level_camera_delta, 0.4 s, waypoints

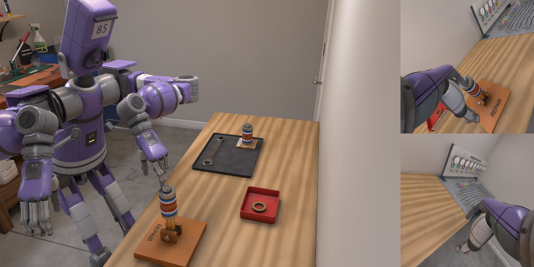R -360 494 574, 0 100 -1, 11 -1 -99, 64, tips 15 7 124, 21 86 125, 4 86 126, -13 87 121. L -161 555 810, 1 100 -2, -66 2 75, 51, tips 15 0 125, 14 -89 126, 7 -44 74, -10 -40 66. Base. Camera 775, -2 45 89, 100 4 0

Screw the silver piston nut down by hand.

R500500500500500500499t500501500i500500500m500500500 L513500503500500500503t500501500i500492499m500500500r500500500 B500500500
